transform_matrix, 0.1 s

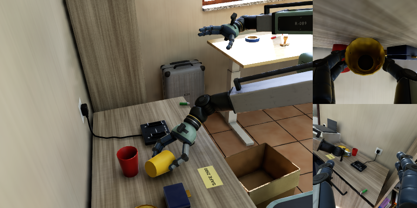R 398 -505 299, 85 52 -7, 51 -79 33, 126, tips 0 -75 146, 12 74 147, -12 74 147. L 739 -111 42, 76 44 -47, -50 87 0, 55, tips 0 37 145, 12 -37 146, -12 -35 147. Camera 839 504 621, -13 -86 -50, -97 20 -9
right matrix: -0.116 0.515 0.849 0.398 0.312 -0.793 0.523 -0.505 0.943 0.326 -0.069 0.299; gripper: 0.126; thumb: 0.000 -0.075 0.146; index: 0.012 0.074 0.147; middle: -0.012 0.074 0.147
left matrix: -0.408 -0.500 0.764 0.739 -0.234 0.866 0.442 -0.111 -0.882 0.001 -0.470 0.042; gripper: 0.055; thumb: 0.000 0.037 0.145; index: 0.012 -0.037 0.146; middle: -0.012 -0.035 0.147

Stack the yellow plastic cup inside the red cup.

right matrix: -0.116 0.515 0.849 0.398 0.313 -0.793 0.523 -0.505 0.943 0.326 -0.069 0.299
left matrix: -0.404 -0.500 0.766 0.739 -0.238 0.866 0.440 -0.111 -0.883 -0.004 -0.468 0.048; gripper: 0.040; thumb: 0.000 0.025 0.144; index: 0.012 -0.026 0.145; middle: -0.012 -0.027 0.145
